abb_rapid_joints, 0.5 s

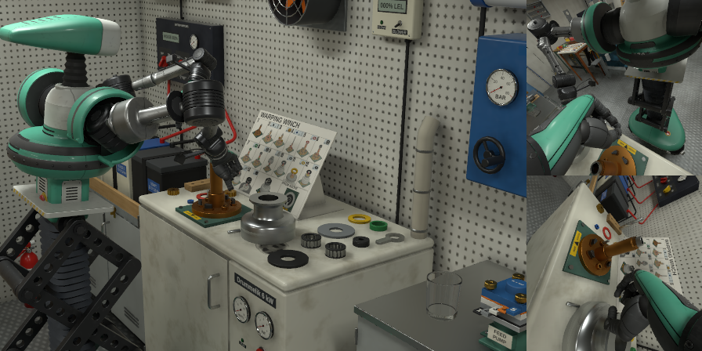R joints -38 118 28 137 49 -33 23, 426 -172 945, 36 -23 -90, 48 87 -3, 9, tips 18 30 106, 18 64 107, 6 43 74, -10 40 66, -21 39 59. L joints 90 27 -65 89 126 -106 -51, 374 44 1107, -20 17 -97, 64 77 0, 0, tips 15 -40 124, 17 -52 126, 6 -44 69, -10 -41 61, -22 -40 55. Torso joints 269. Base. Camera -666 -1875 1595, 55 78 -29, 82 -58 0
T_ROB_R: MoveAbsJ [-37.8,117.6,28.3,137.0,48.6,-33.0,23.1], vmax, fine, tool0;
T_ROB_R: g_MoveTo 8.6;
T_ROB_R: Set_thumb [17.6,30.0,105.8];
T_ROB_R: Set_index [17.8,63.9,107.4];
T_ROB_R: Set_middle [6.2,43.4,74.0];
T_ROB_R: Set_ring [-9.9,40.0,66.0];
T_ROB_R: Set_little [-20.9,39.1,59.4];
T_ROB_L: MoveAbsJ [89.7,27.1,-65.5,88.8,125.6,-106.3,-51.5], vmax, fine, tool0;
T_ROB_L: g_MoveTo 0.0;
T_ROB_L: Set_thumb [14.8,-40.2,124.0];
T_ROB_L: Set_index [17.4,-51.7,125.7];
T_ROB_L: Set_middle [6.1,-43.7,68.5];
T_ROB_L: Set_ring [-9.7,-41.4,60.7];
T_ROB_L: Set_little [-21.7,-40.2,55.2];
Set_torso [269.2];
Set_base [0.0,0.0,0.0];

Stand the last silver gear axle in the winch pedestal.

T_ROB_R: MoveAbsJ [-68.1,114.9,30.9,131.5,-18.4,-30.3,45.7], vmax, fine, tool0;
T_ROB_R: g_MoveTo 10.5;
T_ROB_R: Set_thumb [17.5,28.9,106.1];
T_ROB_R: Set_index [17.5,64.9,107.8];
T_ROB_R: Set_middle [5.9,43.5,74.4];
T_ROB_R: Set_ring [-10.0,40.1,65.9];
T_ROB_R: Set_little [-20.6,39.0,59.7];
T_ROB_L: MoveAbsJ [89.5,27.2,-65.5,88.8,125.5,-106.3,-51.6], vmax, fine, tool0;
T_ROB_L: Set_thumb [15.3,-43.4,123.0];
T_ROB_L: Set_index [17.3,-47.7,124.5];
T_ROB_L: Set_middle [6.1,-43.7,69.1];
T_ROB_L: Set_ring [-9.8,-41.5,60.9];
T_ROB_L: Set_little [-21.2,-39.7,55.8];
Set_torso [270.2];
